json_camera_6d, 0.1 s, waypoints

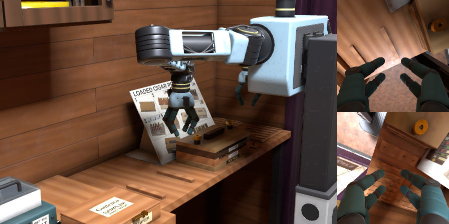R 332 -43 1937, 0 97 25, -98 -5 21, 30, tips 19 -23 131, 19 23 131, -19 23 131, -19 -23 131. L 42 61 1546, 1 97 25, 91 -11 40, 30, tips 18 23 131, 19 -23 131, -19 -23 131, -19 23 131. Base. Camera 617, -1 -97 -25
{"right": {"position": [0.332, -0.043, 1.937], "rotation": [-0.211, 0.247, -0.946, -0.977, -0.049, 0.205], "gripper": 0.030, "thumb": [0.019, -0.023, 0.131], "index": [0.019, 0.023, 0.131], "middle": [-0.019, 0.023, 0.131], "ring": [-0.019, -0.023, 0.131]}, "left": {"position": [0.042, 0.061, 1.546], "rotation": [-0.417, -0.223, 0.881, 0.909, -0.108, 0.402], "gripper": 0.030, "thumb": [0.018, 0.023, 0.131], "index": [0.019, -0.023, 0.131], "middle": [-0.019, -0.023, 0.131], "ring": [-0.019, 0.023, 0.131]}, "base": [0.000, 0.000, 0.000]}

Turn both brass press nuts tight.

{"right": {"position": [0.351, -0.045, 1.939], "rotation": [-0.145, 0.249, -0.958, -0.989, -0.030, 0.142], "gripper": 0.030, "thumb": [0.019, -0.023, 0.132], "index": [0.019, 0.023, 0.132], "middle": [-0.019, 0.023, 0.131], "ring": [-0.019, -0.024, 0.131]}, "left": {"position": [0.041, 0.061, 1.546], "rotation": [-0.417, -0.224, 0.881, 0.909, -0.108, 0.402], "gripper": 0.031, "thumb": [0.019, 0.024, 0.131], "index": [0.019, -0.023, 0.132], "middle": [-0.019, -0.023, 0.131], "ring": [-0.019, 0.024, 0.131]}, "base": [0.001, 0.000, 0.001]}
